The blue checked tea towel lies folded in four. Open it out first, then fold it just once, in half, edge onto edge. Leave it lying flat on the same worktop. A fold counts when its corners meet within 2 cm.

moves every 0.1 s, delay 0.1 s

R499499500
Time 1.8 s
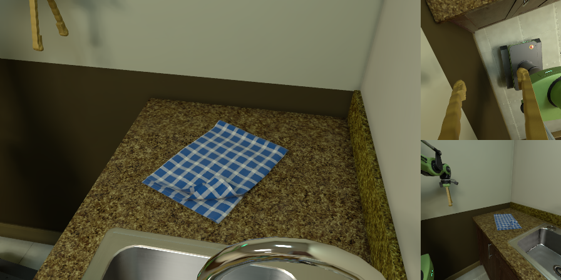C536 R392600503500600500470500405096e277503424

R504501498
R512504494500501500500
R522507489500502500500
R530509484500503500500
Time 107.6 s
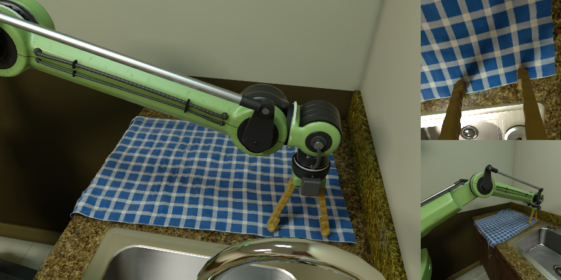C536 R546659388500600500599500488095e407559417

R498502488500503499500
R498502483500504499500
R498502482500505499500
R498502485500504499500
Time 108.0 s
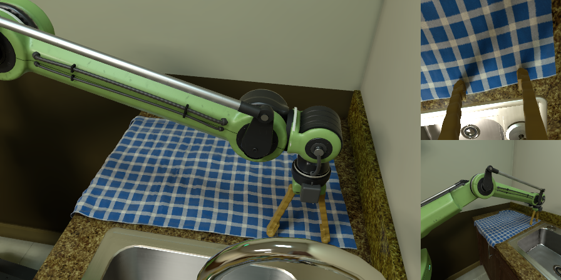C536 R545659384500600500599500485095e408560414

R498500488499503499500
R499494493
R500486497
R499479499
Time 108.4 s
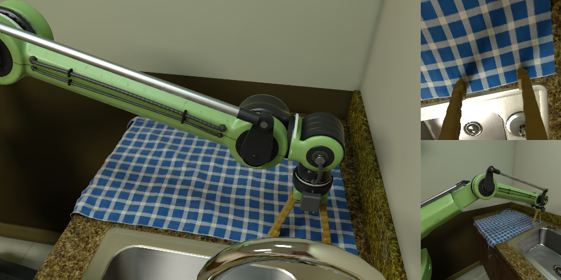C536 R545659379500600500598500480095e407560412

R499477500
R499480500
R500484500
R500491500
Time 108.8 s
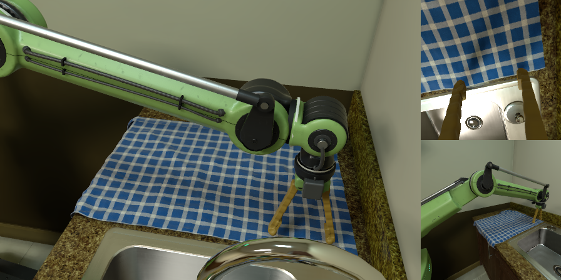C536 R545650379501600500598499480095e405557413

hold
hold
hold
hold
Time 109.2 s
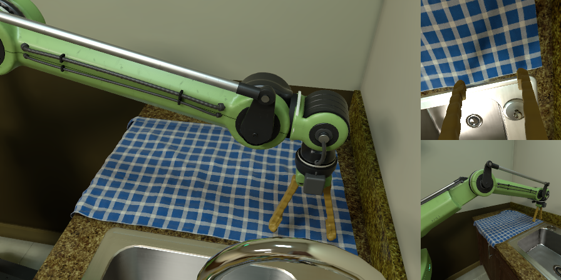C536 R545648379501600499598499480095e405556413

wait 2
R503496509501503499497
R507494519501507497490
R510492530501510495500
R513491537502513493482
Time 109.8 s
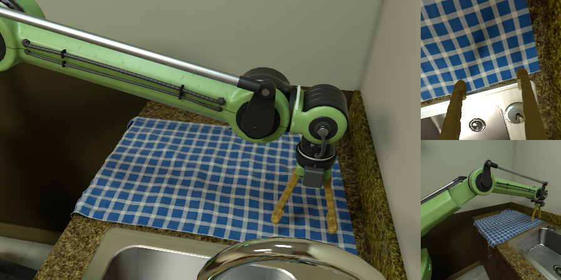C536 R547647385504600500596497473091e405555414

R516491545503515492500
R518491550503517491487
R519492553505518491500
R519494554507518491484
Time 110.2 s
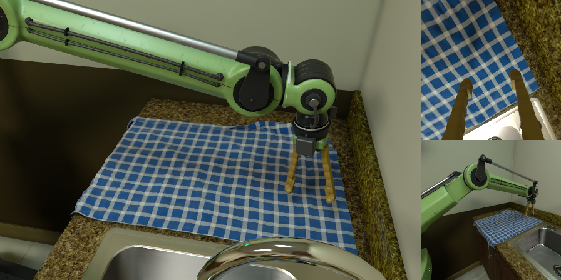C536 R554644405516599502586487451068e403549423

R519497552507518491500
R519498554507518491485
R519498555508518491500
R519498554508518492485
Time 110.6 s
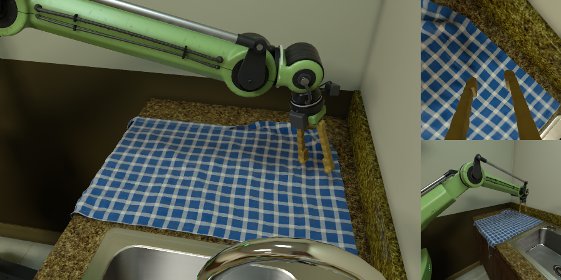C536 R563643428530595506567483428047e403546432

R519499553508517492500
R519501552508517491485
R518504550508517491500
R516507547509515492489
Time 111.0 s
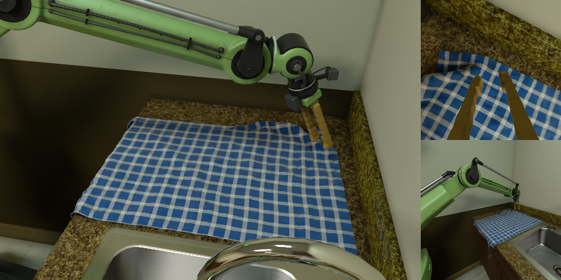C536 R572644451543590507543486411028e403547442

R514510541509513493500
R512509536508511494493
R511508532507510495500
R509508527506508496496
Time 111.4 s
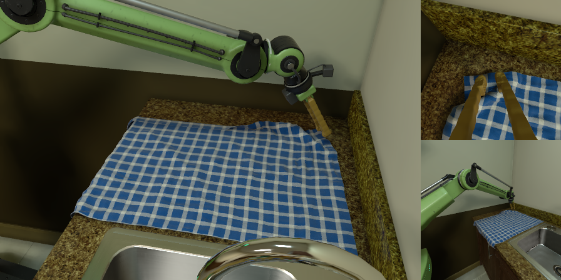C536 R578648469553585508524494403016e405551450

R507506520505506496500
R504503515503505497500
R502501509
hold
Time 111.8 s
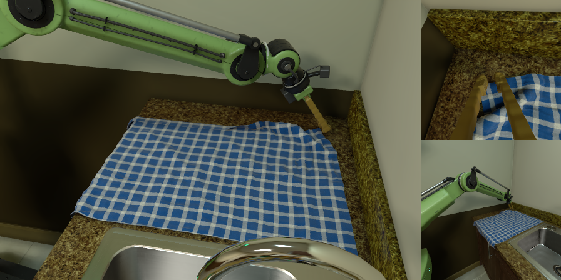C536 R581651477557582508515499401012e407555454

hold
hold
R500505500
R500512500
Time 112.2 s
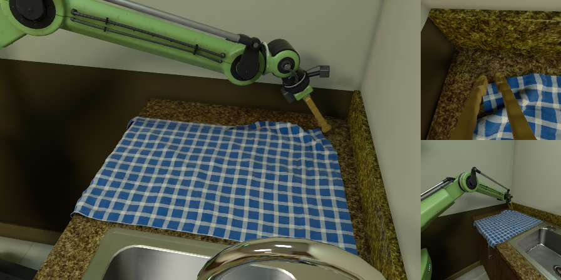C536 R581652477557582508515499401012e407555454

R500513500
R500509500501501500500
R507504499501505500500
R515501498500509500500
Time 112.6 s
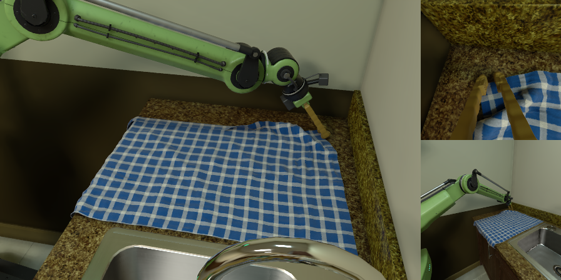C536 R582657477557582508513500401012e408558454

R520499498500512500500
R521499498500513500500
R519499499500512500500
R514498499500509499500
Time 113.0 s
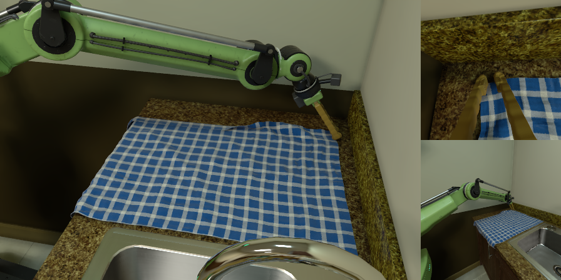C536 R591657476557582498495500400012e413570457

R507493499500505499500
R501487500
R499482501
R500481501
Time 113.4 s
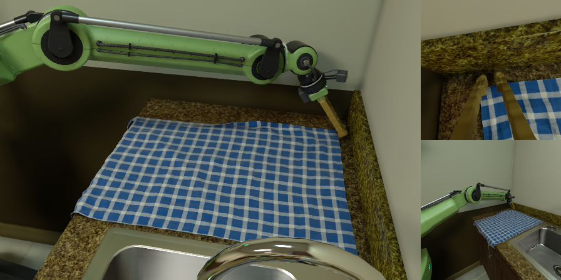C536 R594654476557582494489500401012e415576458

R500484500
R500487500
hold
R500497501
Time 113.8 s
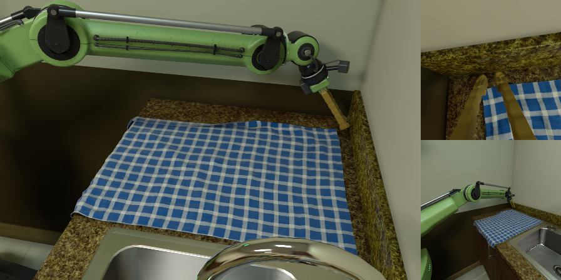C536 R594648475557582494489500401012e414574458

R500498501
hold
hold
R490499503501501504503
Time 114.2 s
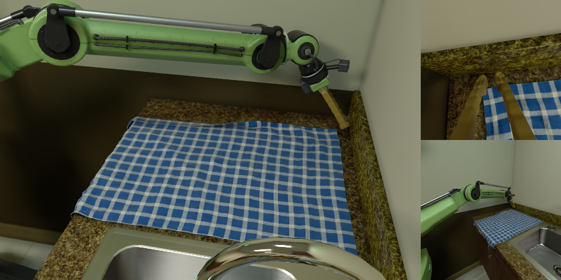C536 R594648476557582494489500401012e414573458

R479498506502502508509
R469497509502502512500
R461498511503502516512
R452499513504503519500
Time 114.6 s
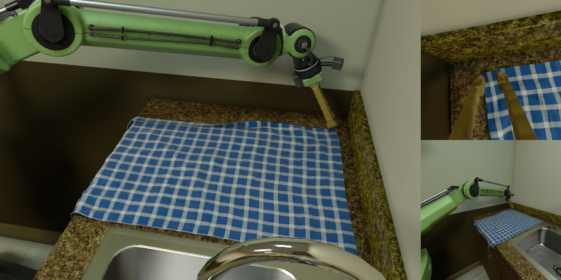C536 R583648478545589495486501401023e412568459

R445498515504503522508
R443499516504503524500
R444501516505503524500
R446505514505501523500
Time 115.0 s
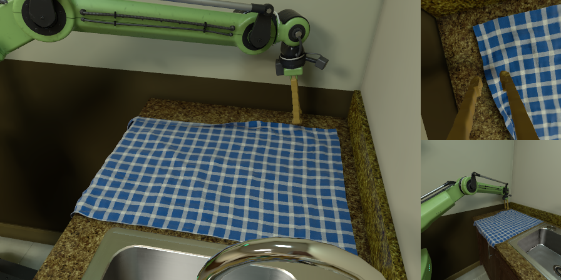C536 R559648484515599500481503402034e409561460

R449509512504500521500
R458514511503500515500
R467517510502500509500
R473512510501500505500
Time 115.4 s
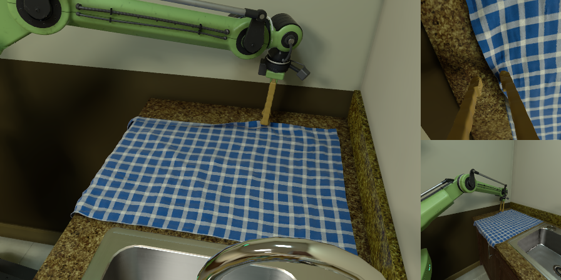C536 R539653489491599505480503402034e407557460

R475505510
R473500508
R473499506
R472499506
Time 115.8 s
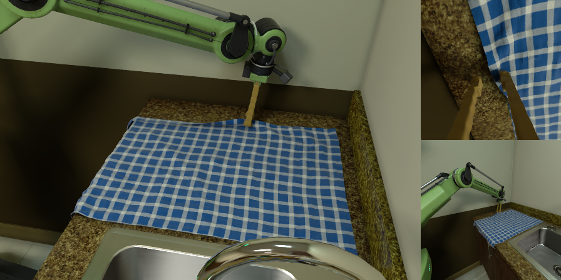C536 R527656493488599506480503402034e402548462

R470498507
R469498507
R470498506
R471498506
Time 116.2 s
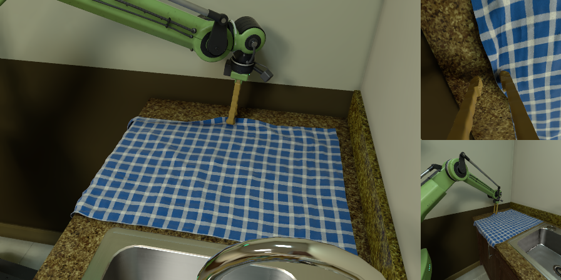C536 R514656496488599506480503402034e394538462

R470499506
R470499507
R470498507
R471499506
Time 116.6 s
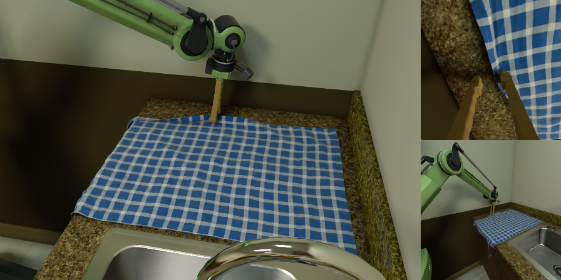C536 R502656498488599506480503402034e387529463

R474499505
R484498503
hold
hold
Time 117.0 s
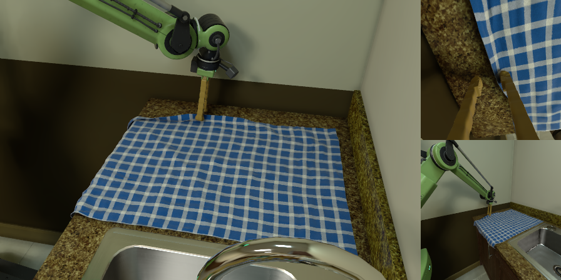C536 R493656500488599506480503402034e381523463

hold
hold
R487499503
R476499505
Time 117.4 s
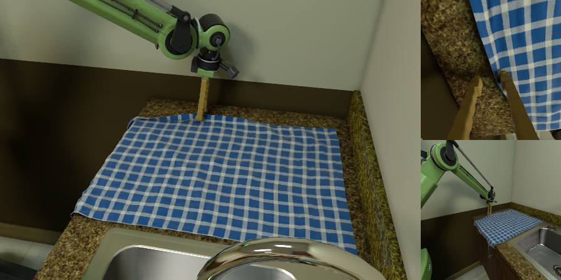C536 R493656500487599506480503402034e381523463

R470498506
R470499506
R470499506
R470499507
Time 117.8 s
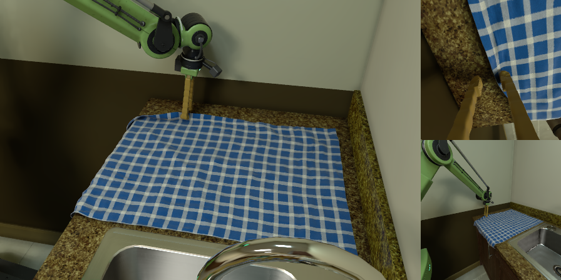C536 R480656502488599506480503402034e374518464

R470499506
R470499506
R470499506
R470499507
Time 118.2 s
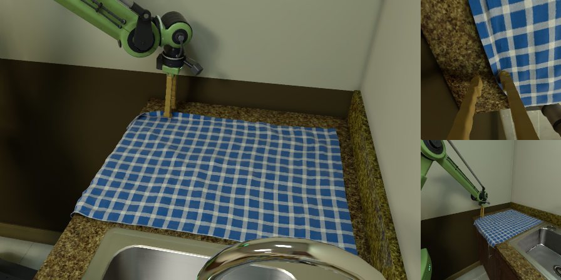C536 R467656505488599506480503402034e367512464

R470498506500500500500
R470499507500500499500
R472499508501500496500
R472499509501500493500
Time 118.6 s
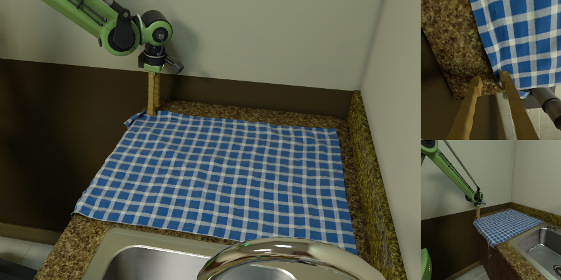C536 R454656508490599506480504402034e359507464

R472499509502500492500
R475501510502500492500
R479502509502500493500
R484501508502501495500
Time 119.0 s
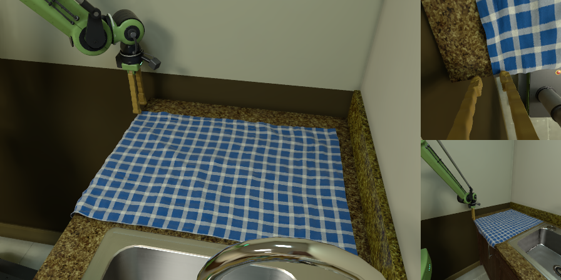C536 R443656512502600508481509402034e348502463

R491500504501501497500
hold
R499499501
hold
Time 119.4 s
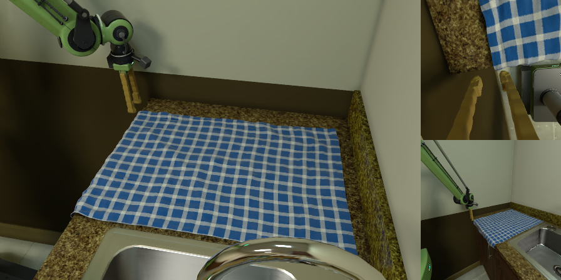C536 R440657513506599509480510403034e344500463

hold
hold
hold
hold
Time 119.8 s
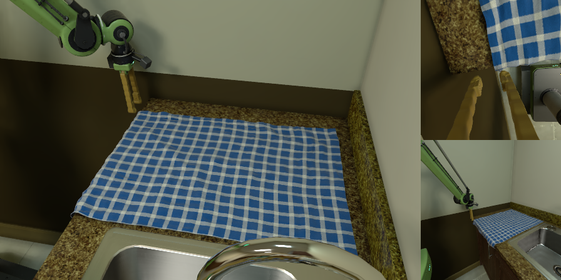C536 R440657513506599509480510403034e345500463

hold
hold
hold
hold
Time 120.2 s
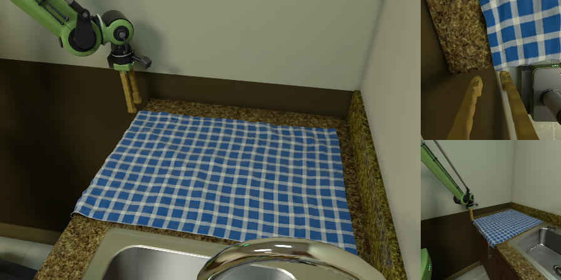C536 R440657513506599509480510403034e345500463

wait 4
R504493495499501501503
R510485488498502502506
R517478481497503502500
R522476475496504502506
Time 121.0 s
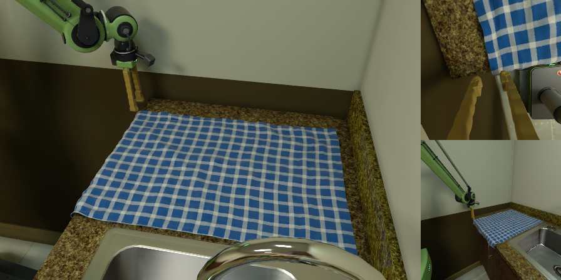C536 R444653510504600507478508403037e344500462

R530482468496505500500
R536489461496507498500
R540494457496508497500
R541496456496508496500
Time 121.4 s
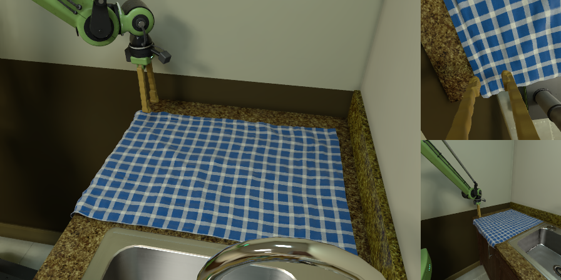C536 R458646494504600502469503405041e346500457

R541498456496507495500
R540499457496507495503
R541499457496508495500
R541498456497508496500
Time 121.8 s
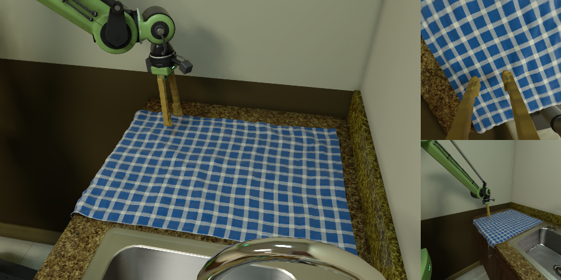C536 R476645475509599496459500409044e354503453

R541498455497508496500
R541498456496508495500
R541498457496508495500
R541498456496508495500
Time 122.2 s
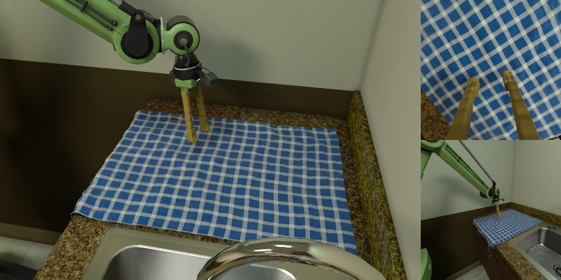C536 R494645455514599491448499415044e363507448

R541499457496507495503
R540498457496507495500
R541498456496508496500
R542498456496508496500
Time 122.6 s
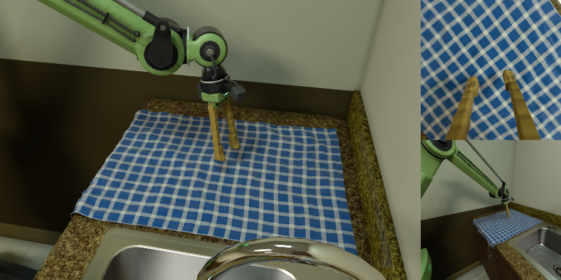C536 R513644436518597484438498421047e373514443

R541499457497508495500
R540498457497508495500
R541498456496507495500
R541499457496507495503
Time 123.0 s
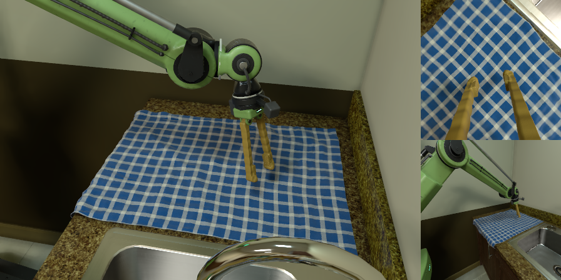C536 R531644416520595478429498429047e384523437

R541498457496508495500
R541498457496508495500
R540501458496507495500
R538503460497506496500
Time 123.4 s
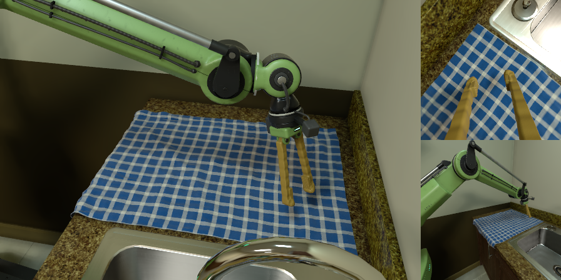C536 R549644397522593470421499438050e396537431

R534507465498504497500
R530511470
R524511475
R520511480
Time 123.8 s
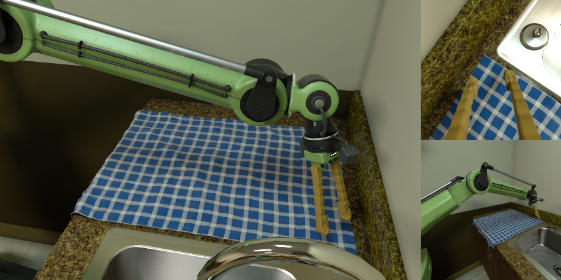C536 R564648382522592468418500442050e407555424

R516508485
R512506489
R506502495
hold
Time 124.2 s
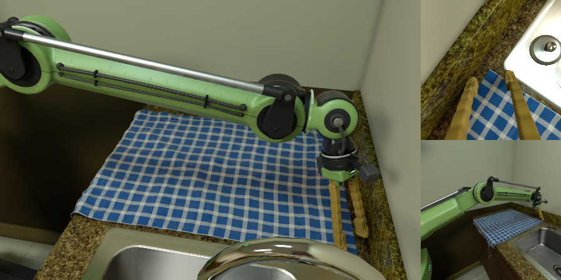C536 R570652375523592468418500442050e413569420

R500498500
hold
hold
hold
R502498501
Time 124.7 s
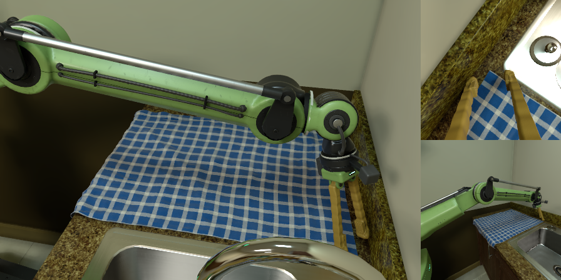C536 R570652375523592467418500442050e413569420

hold
hold
hold
R501498500
hold
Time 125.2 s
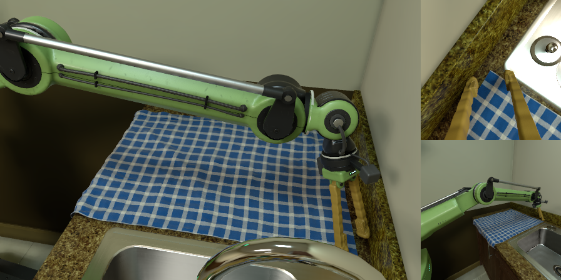C536 R570651375523592467418500442050e413570420

R499502499
R497510498
R497514498
R499513499499499500500
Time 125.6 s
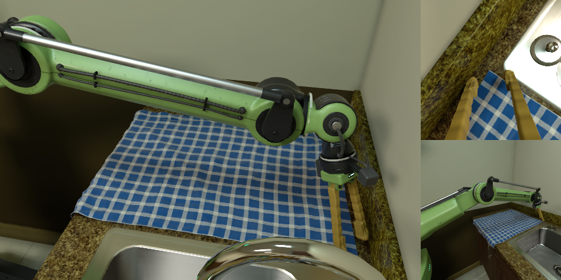C536 R570654375524592467418500442050e413569420

R501507500499500500490
R501502501500500500500
R501500501500500500481
R501500500500500500500
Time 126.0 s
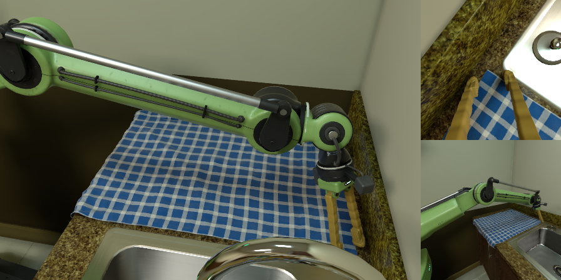C536 R569657375524591467419500442045e413570420

R502500500500500500490
R502500500500500500490
R501500501500500500490
R501500501500500501490
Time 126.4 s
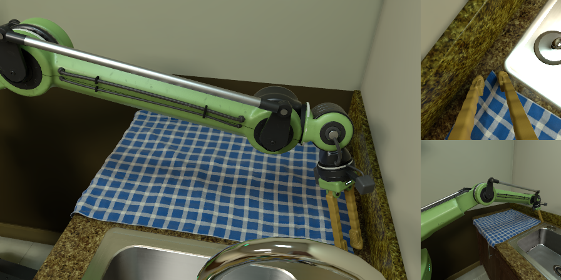C536 R570657375524591467419501442023e413571420

R501500500500500501491
R501500500500500500493
R501500500
R502500501499500500495
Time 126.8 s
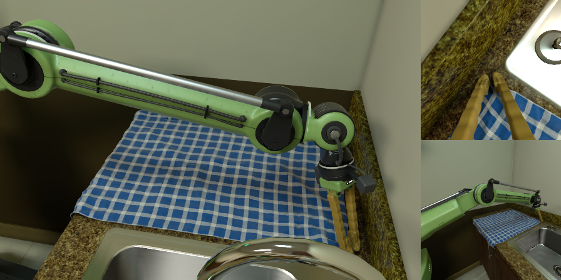C536 R570657375524591467419500442003e413571420

hold
R501500500500500500500
hold
hold
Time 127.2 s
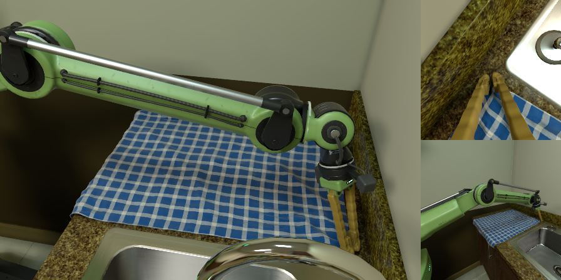C536 R571657376524591467419500442002e414572420

R501500500
hold
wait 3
R496491501
R490481502
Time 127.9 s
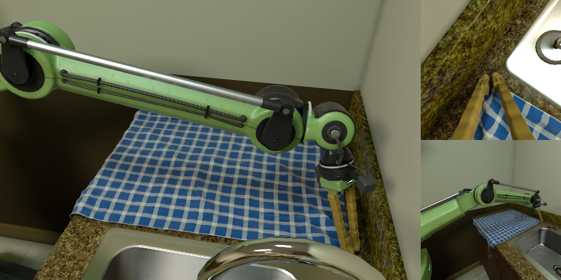C536 R571657376524591467419500442002e414572420

R483469504
R479463505
R474460506
R470460506
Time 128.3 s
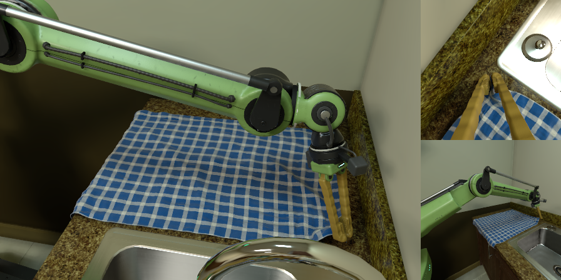C536 R564646377524591467419500441002e407556422

R467461507500499501500
R464462508501497501500
R463463508502494501500
R462464508504489501500
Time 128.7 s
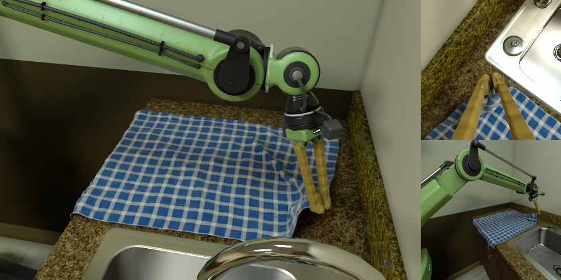C536 R550630380525591468420501440002e394535424

R461466509505485501500
R457465510505483500500
R455465510505482500500
R453466511505481499500
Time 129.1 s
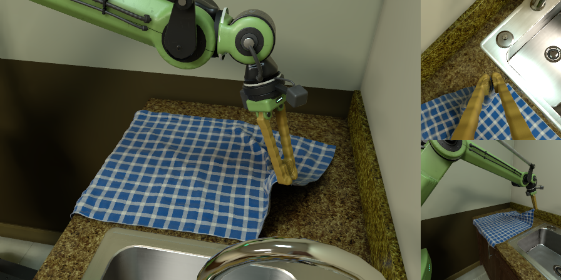C536 R533615384530593479434504425002e374516424

R451468512504481499500
R448471512504481498500
R447475513504480497500
R446488512504480496500
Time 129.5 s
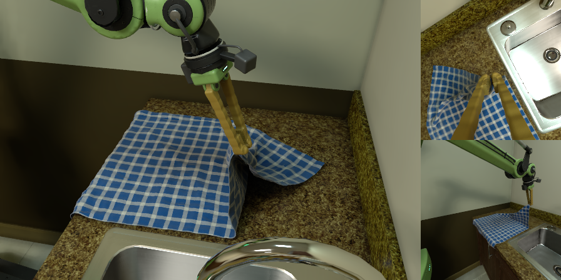C536 R511601389536593495459511409002e351501426

R445504513504480495500
R447517512503481495500
R448524512503481494500
R449528512503481494500
